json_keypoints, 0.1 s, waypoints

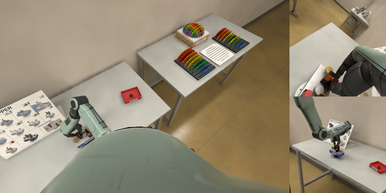R 427 377 126, 0 2 -100, -49 87 1, 3, tips 20 41 148, 21 72 150, 9 54 75, -13 52 68. Base. Camera 99 -10 988, 53 -8 -85, -15 -99 0
{"arm": {"points": [426.9, 375.0, 246.4, 432.9, 366.9, 126.3, 421.7, 387.0, 126.6], "thumb": [20.1, 40.6, 148.1], "index": [21.2, 71.7, 150.0], "middle": [8.5, 53.8, 75.4], "ring": [-13.3, 51.8, 67.6]}, "base": [0.0, 0.0, 0.000]}

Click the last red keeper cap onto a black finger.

{"arm": {"points": [427.1, 376.5, 239.0, 432.4, 367.8, 119.0, 422.3, 385.7, 119.0], "thumb": [21.6, 53.9, 144.0], "index": [23.2, 58.0, 145.7], "middle": [8.5, 53.0, 76.9], "ring": [-13.3, 51.2, 67.9]}}
